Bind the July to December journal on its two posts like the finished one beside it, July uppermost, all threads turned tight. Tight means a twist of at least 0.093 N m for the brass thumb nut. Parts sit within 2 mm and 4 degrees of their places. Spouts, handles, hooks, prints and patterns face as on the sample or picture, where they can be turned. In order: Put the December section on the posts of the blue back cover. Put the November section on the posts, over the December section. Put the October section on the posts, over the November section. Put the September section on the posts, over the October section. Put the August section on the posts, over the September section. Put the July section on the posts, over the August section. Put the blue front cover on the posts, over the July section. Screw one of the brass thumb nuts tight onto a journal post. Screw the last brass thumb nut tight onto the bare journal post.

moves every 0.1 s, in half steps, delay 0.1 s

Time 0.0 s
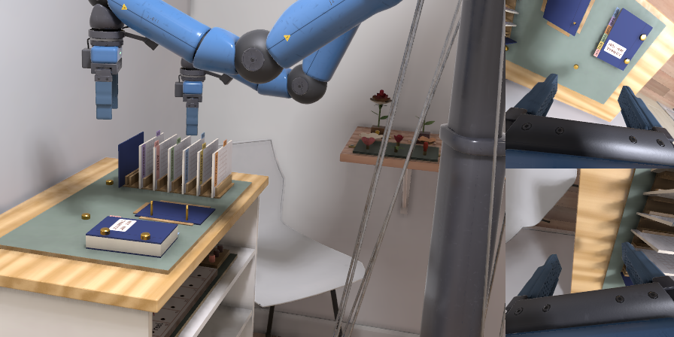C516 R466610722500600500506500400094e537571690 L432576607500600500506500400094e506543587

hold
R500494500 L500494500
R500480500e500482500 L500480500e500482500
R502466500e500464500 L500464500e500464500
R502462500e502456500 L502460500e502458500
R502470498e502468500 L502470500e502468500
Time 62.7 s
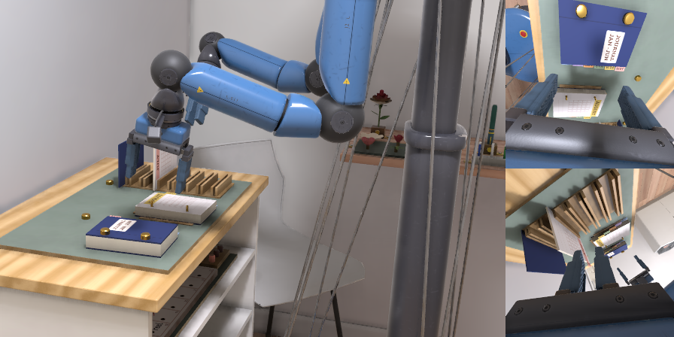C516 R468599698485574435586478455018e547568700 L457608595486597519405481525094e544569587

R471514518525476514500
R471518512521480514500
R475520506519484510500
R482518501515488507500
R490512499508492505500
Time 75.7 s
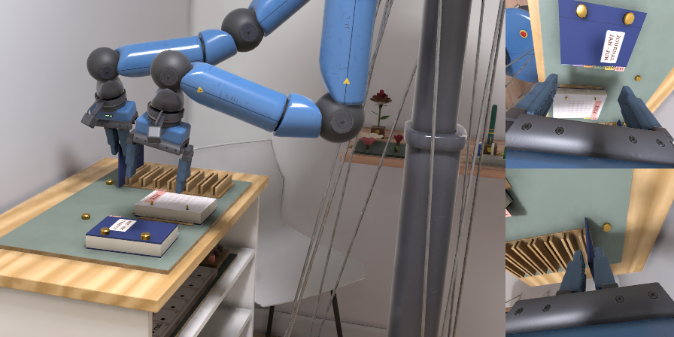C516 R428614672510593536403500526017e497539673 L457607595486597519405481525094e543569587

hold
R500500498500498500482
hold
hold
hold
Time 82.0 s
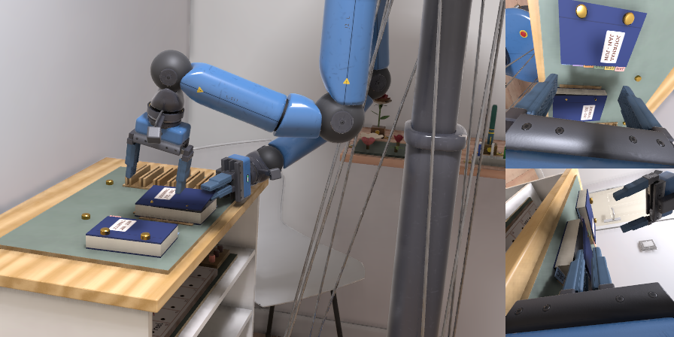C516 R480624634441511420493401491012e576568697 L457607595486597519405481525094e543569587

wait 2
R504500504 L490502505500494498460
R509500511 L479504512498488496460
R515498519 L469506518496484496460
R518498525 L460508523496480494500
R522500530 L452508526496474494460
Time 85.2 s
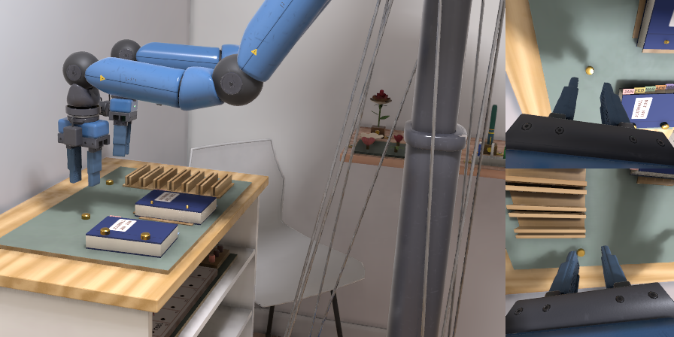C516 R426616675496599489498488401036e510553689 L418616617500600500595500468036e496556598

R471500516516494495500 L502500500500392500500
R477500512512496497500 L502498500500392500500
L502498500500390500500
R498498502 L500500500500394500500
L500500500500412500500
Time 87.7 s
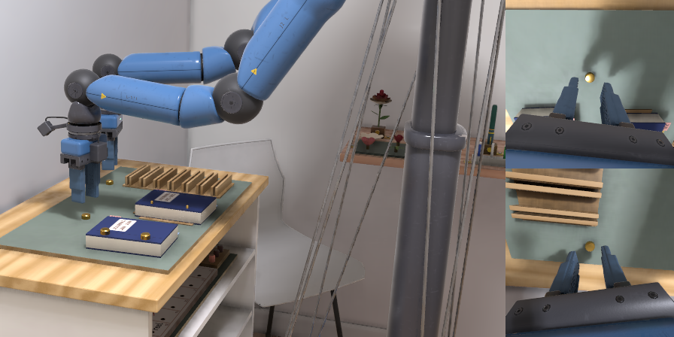C516 R420625678500600500501500400036e498552686 L419625617500600500543500590036e496564598

L500510500
L500520500
L500528500
L500534500
L502532500
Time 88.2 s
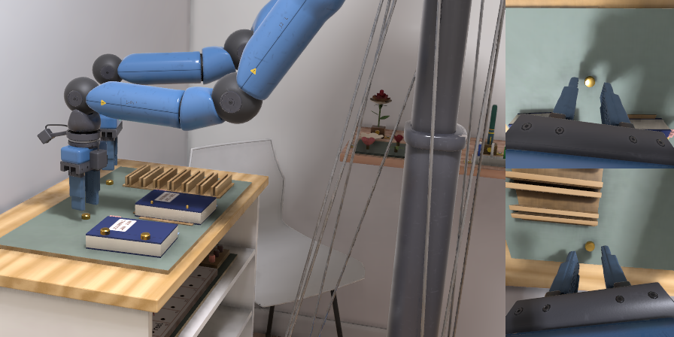C516 R420625678500600500501500400036e498552686 L418630617500600500543500590036e496564598

R500500500 L502522500
L500514500
L500510500
hold
hold
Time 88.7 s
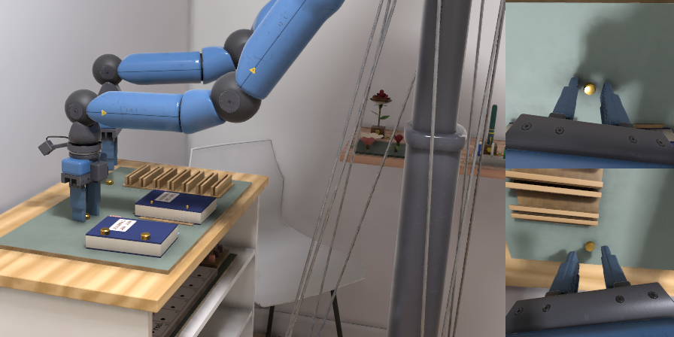C516 R420625678500600500501500400036e498552686 L419635617500600500543500590036e496564598

L500498500500500500464
hold
hold
hold
hold
hold
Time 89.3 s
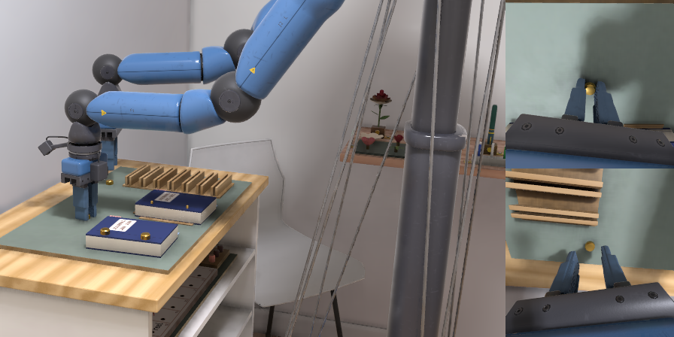C516 R420625678500600500501500400036e498552686 L419635617500600500543500590017e495564598

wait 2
L500484500
L504468500
L520464504500502500500
L540468507500506500500
L557472511500508500500
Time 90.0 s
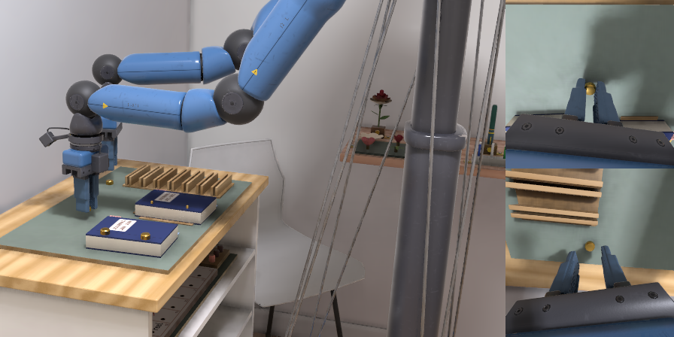C516 R420625678500600500501500400036e498552686 L420629617500600500544500590017e498565598

L567474513500508498500
L573476516500510498500
L577478516500510498500
L575482514500510498500
L571484514500508500500
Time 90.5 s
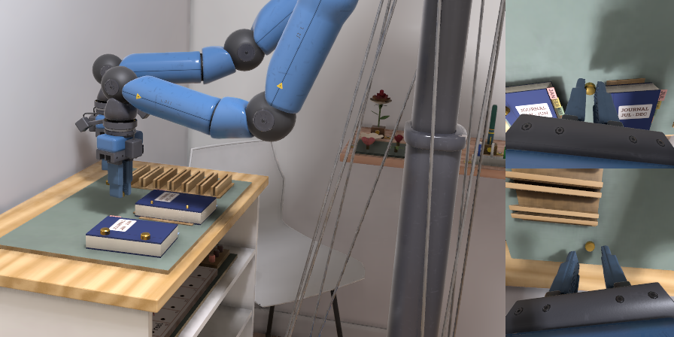C516 R420625678500600500501500400036e498552686 L438622621500600500551500586017e514573596

L559488513500508500500
L546492508500506498500
L526500504
L508506503
L500506502
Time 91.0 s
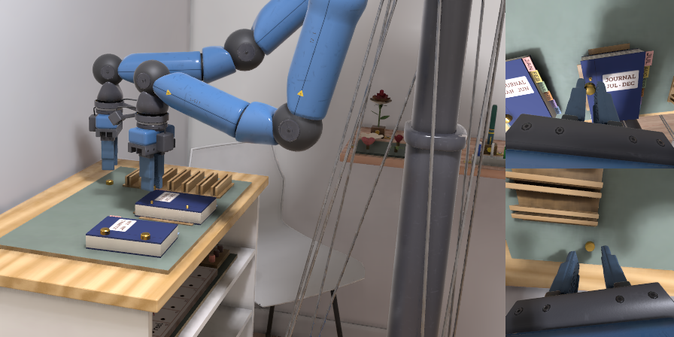C516 R420625678500600500501500400036e498552686 L453620623500600500556500583017e525576594

hold
hold
hold
L500506498
L498514498
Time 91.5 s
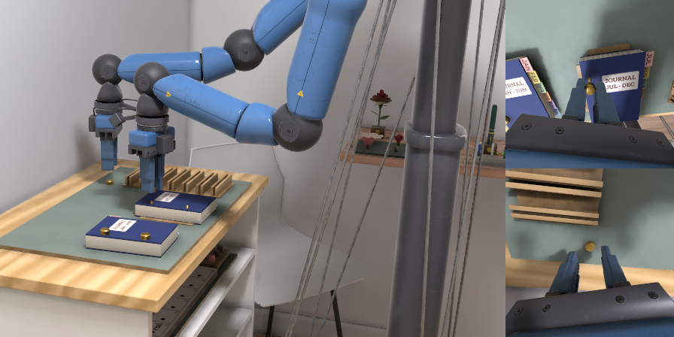C516 R420625678500600500501500400036e498552686 L452621624500600500556500583017e525576594

L498518500
L498516500
L500514500
L500510500
L502508500
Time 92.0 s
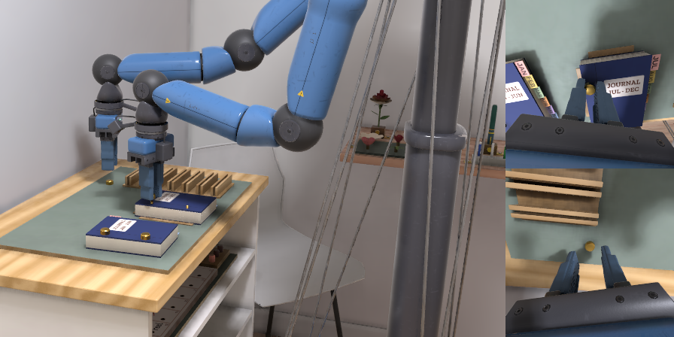C516 R420625678500600500501500400036e498552686 L452625623501600500556500583017e525576594

L502506500
L500506500
L500504500500502502500
L500500500500510502500
L500500500500524500500
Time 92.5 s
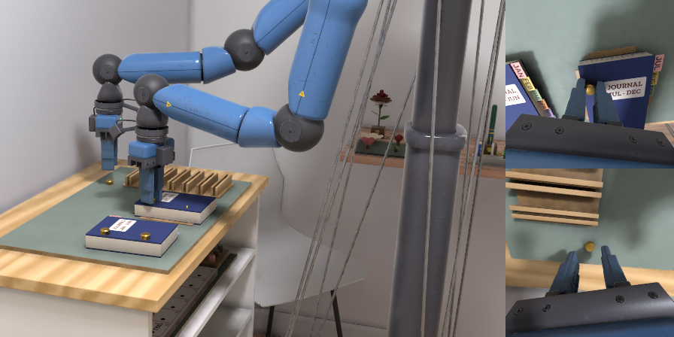C516 R420625678500600500501500400036e498552686 L452627623500600500557500582017e526576593

L500500500500556500500
L500500500500586500500
L500500500500602500500
L500500500500606500500
L500500500500608500500
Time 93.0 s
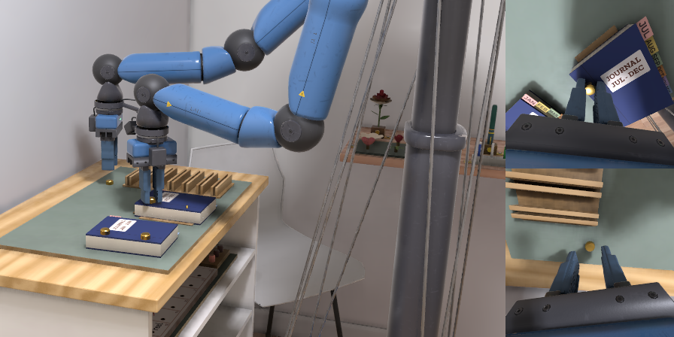C516 R420625678500600500501500400036e498552686 L452627623500600500594500535017e526576593

L498500500500610500500
L498500500500610500500
L500500500500610500500
L500500500500610500500
L500500500500610500500
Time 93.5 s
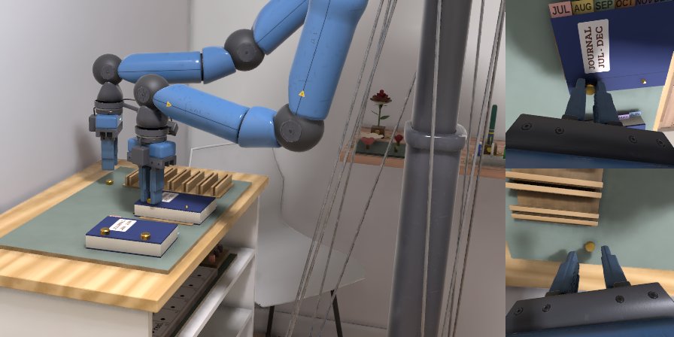C516 R420625678500600500501500400036e498552686 L452627623500600500578500437017e526576593

L500500500500610500500
L500500502500610500500
L500500502500610500500
L500500500500610500500
L500500500500608500500
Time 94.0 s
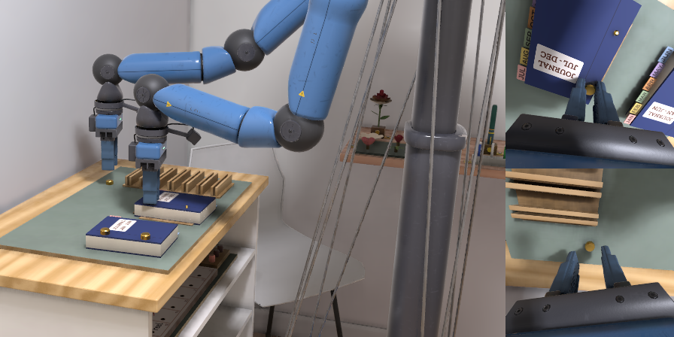C516 R420625678500600500501500400036e498552686 L452627623500600500484500401017e526576593

L500500500500610500500
L500500500500610500500
L500500500500610500500
L502500500500610500500
L502500500500610500500
